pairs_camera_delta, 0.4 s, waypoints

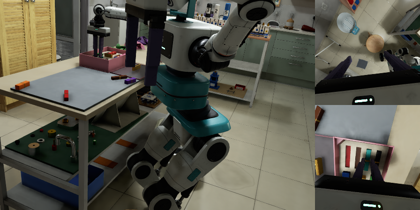R -358 -303 1735, -11 92 39, -91 -24 32, 23. L -41 -79 658, -10 92 38, -38 -39 84, 128. Base. Camera 508, 10 -92 -38

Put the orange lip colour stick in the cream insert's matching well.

R: position x=-16 y=-20 z=-50 rotation rx=-0.3 ry=-0.3 rz=-0.1 grip=+12 | L: position x=+0 y=+0 z=+0 | base forward=+0 left=+0 turn_left=+0.0
